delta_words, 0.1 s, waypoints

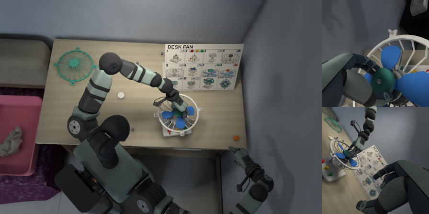R 384 1270 278, -16 92 35, -37 -39 85, 35, tips 12 7 104, 13 72 105, 6 37 62, -9 34 55. L 165 1409 529, 2 100 0, -85 1 53, 46, tips 12 -10 104, 20 -69 105, 5 -68 105, -8 -36 47. Base. Camera 1580, 5 93 37, 100 -5 0

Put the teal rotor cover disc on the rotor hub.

R right 1 tipaway 0 open 2t500498501i501503501m499500504r500501499 L right 0 tipaway 0 close 14t501488499i499505500m500506499r500500500 B500500500
